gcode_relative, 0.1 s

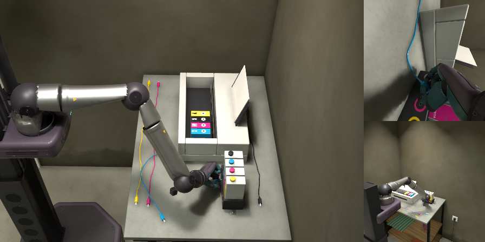R 719 -37 35, 73 -2 -68, 3 100 0, 0, tips 20 35 105, 18 56 109, 7 45 63, -10 43 56, -22 42 51. Base. Camera 556 -1031 1448, 1 69 -73, 100 -1 0

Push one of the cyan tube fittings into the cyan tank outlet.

G91 G1 X0.7 Y-1.2 Z0.8
